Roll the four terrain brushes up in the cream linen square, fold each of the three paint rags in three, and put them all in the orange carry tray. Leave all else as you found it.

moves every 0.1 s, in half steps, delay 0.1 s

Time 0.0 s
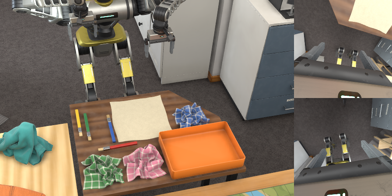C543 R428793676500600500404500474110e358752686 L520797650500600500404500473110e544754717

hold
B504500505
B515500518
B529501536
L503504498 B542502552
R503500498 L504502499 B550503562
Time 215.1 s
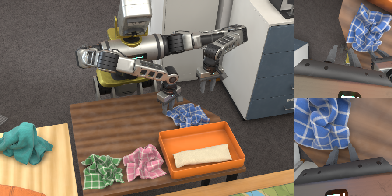C543 R530843599500600500427500432031e466759585 L575818609500600500406500467036e614780668

hold
hold
R497504502500500500503
R498504501500500500503
R498504501501500502503
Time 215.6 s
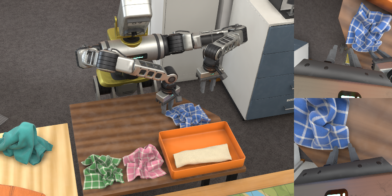C543 R530843600501600500426500432034e465758585 L575818609500600500406500467036e614780668

R498504501501500502497
hold
hold
R498508501
R497510500500500500496
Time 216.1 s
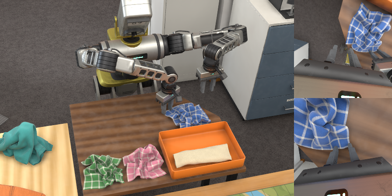C543 R530843600500600500426500432031e465759585 L575818609500600500406500467036e614780668

R497508500
R497508500501500502495
R494506499
R494506499501500502494
R494506499
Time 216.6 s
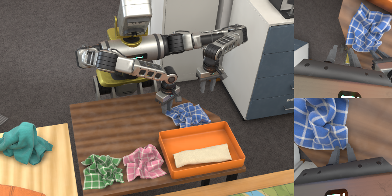C543 R529843599500600500426500432016e465759584 L575818609500600500406500467036e614780668

R494506499500500500495
R493506497
R493506497501500502497
hold
R494506499500500503495
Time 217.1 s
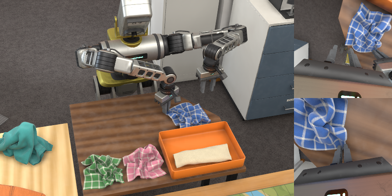C543 R528843599501600500427501432007e464758584 L575818609500600500406500467036e614780668

R494506499
R494506499
R494506499
hold
hold
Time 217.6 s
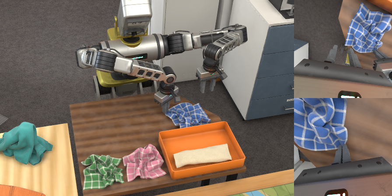C543 R528843599500600500427500432002e464758584 L575818609500600500406500467036e614780668

hold
R493500497500508500500 L496504498
R488494494500514500500 L492508499
R481484491501522502500 L484516499502502499500e497490492
R476478490501530502500 L480520497
R472480488500534500500 L478520493500504500500
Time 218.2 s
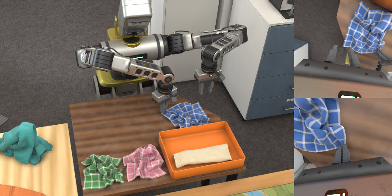C543 R525840597500600500419500442002e461757584 L572820609500600500405500467036e614779667

R469484487500532500500 L479522495
R466488487500530500500 L479522495
R465492488500526500500 L480520497500502500500
R470496489500520500500 L485514496
R480498492501514502500 L492510496
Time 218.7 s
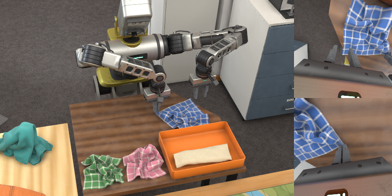C543 R516837594500600500406500466002e452752584 L567826607500600500405500469036e613778662

R489498495 L496504498
hold
R500500500
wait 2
R497500495500498500500e495496503 L491502501500498500500
R489500488500496500500 L479502505501492502500
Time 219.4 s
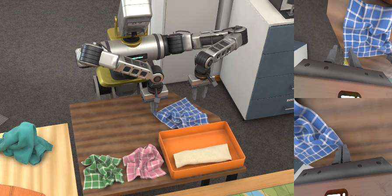C543 R514837593499600500405500470002e450751584 L566827607500600500405500470036e613778661

R479500481500492500500 L463504506504486502500
R472502474500488500500 L451506507505480504500
R469502470500486500500 L444506507506478505500e486476466
R471500469500486500500 L444506510508478504500
R472500471500484500500 L444506510507478503500
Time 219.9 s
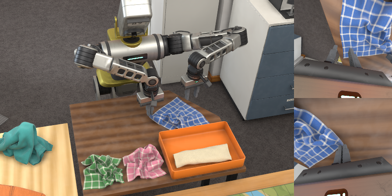C543 R508837588500600500408500462002e443752582 L556828608497600504410499456036e611774655

R472500471500486500500 L447506508507480503500
R477500477500490500500 L459504507505484504500
R485500486500492500500 L472504505504490502500
R494500495 L487502502501494502500
R498500497
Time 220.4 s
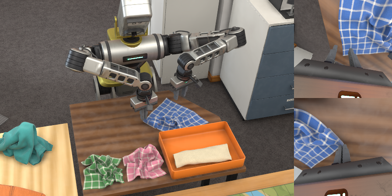C543 R502837581500600501412500452002e436754579 L544829611494599508418500442036e606770646

hold
hold
hold
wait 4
L491504504501494502500
L478508511502486503497
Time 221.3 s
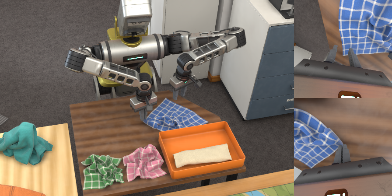C543 R502837581500600501413500451002e435754579 L543829611494599508419500441036e606770646

L465514520505478504500e489488488
L457518523505470504500
L456518521503470505500
L462520519503474505500
L472520515502480503500
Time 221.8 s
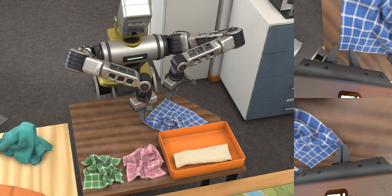C543 R502837581500600501413500451002e435754579 L533833616488599510435499424033e604767642

L478520511502486503500
L485522506501492502500
L490522502501494502500
L492522503500496500500
L494522502500498500500
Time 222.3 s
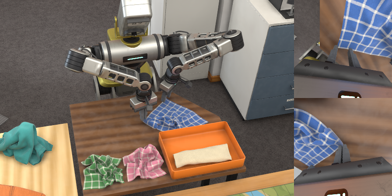C543 R502837581500600501413500451002e435754579 L528839618485598510443500418033e602768638

L496516501500498500500
L500510500
L500506500
hold
hold
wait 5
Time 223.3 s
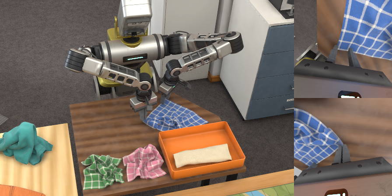C543 R502837581500600501413500451002e435754579 L528842618486598510444500417033e601769636

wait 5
L500504500
hold
L500504500500500500495
hold
L499504498500500500495
hold
L499504496500500500494
hold
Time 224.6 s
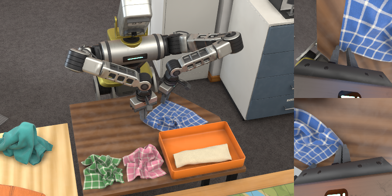C543 R502837581500600501413500451002e435754579 L527842618486599509444500417023e601769636

L498504497500500500495
L498504497
L498504497500500500496
L498504497
L499504498500502500495
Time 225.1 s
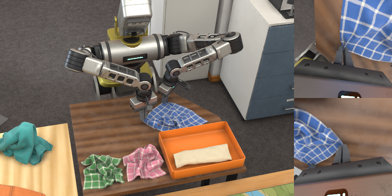C543 R502837581500600501413500451002e435754579 L527842617486599509445500417006e600769635

L499504498
L499504498
hold
L499504498
hold
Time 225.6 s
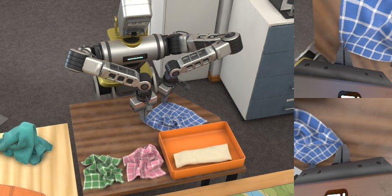C543 R502837581500600501413500451002e435754579 L527842616486599509444500417002e600769634

hold
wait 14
R500498500501494502500 L502496499499500498500
R502494499502490503500 L503484498499502496500
R500484497505484507500e508498501 L508464494497506492500
R500474497507482507500 L513450491493510490500
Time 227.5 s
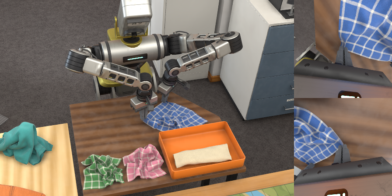C543 R502836581498600502415499447002e436755579 L527840616488599509443501418002e600768634

R502466496505486504500 L517442486491512491500
R504460495501494502500 L521438481493514490500
R507446493497500500500 L527432476494518492500e500478524
R510434493497504495500 L534428471495522493500e504482527
R513424491495508493500 L539426465494524495500e506490523
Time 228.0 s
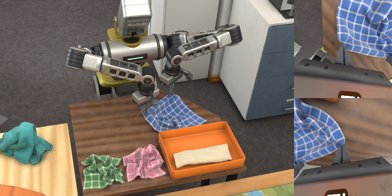C543 R503824579496600503419499441002e436753581 L533823611497600503432500426002e599762640

R515418490494512495500 L541424461494526495500e504490519
R515420490494512495500 L540426460495526496500
R515424490494512495500 L537428459495526496500
R515428487493514497500e510474525 L535430456495526496500
R515430487494516499500e517472527 L534430454495526496500
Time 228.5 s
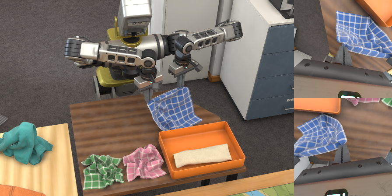C543 R507803577502600498414500450002e434746586 L544803600500600499417500444002e600759644

R515432487494518499500 L534432454493526497500
R516432484493520497500 L533432453492526496500
R518434485493522497500 L533434450492524496500e480480489
R518438485493522497500 L530438449495524496500e474470494
R515452487496518498500 L523452459496520498500e476472497
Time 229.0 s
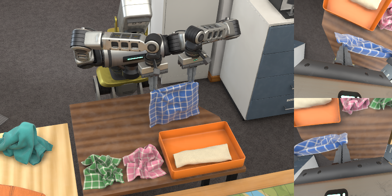C543 R511784573502600492406499466002e440740593 L553784587502600493406499465002e597756642

R509468491497512500500 L515468472496514498500e483480500
R504484495499506498500 L507484485e491488501
L502496496
hold
hold
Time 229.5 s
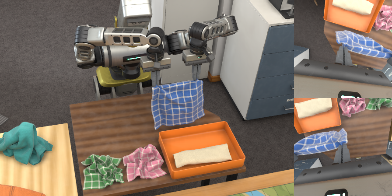C543 R513778571503599490404500474002e444738595 L555778582503600491404500473002e593751642

L500500500
hold
hold
hold
hold
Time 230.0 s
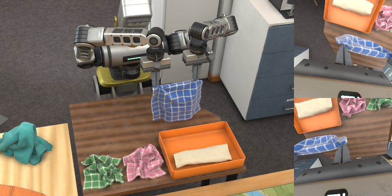C543 R513778571503599490404500474002e444738595 L555778582503600491404500473002e593751642

hold
hold
hold
hold
hold
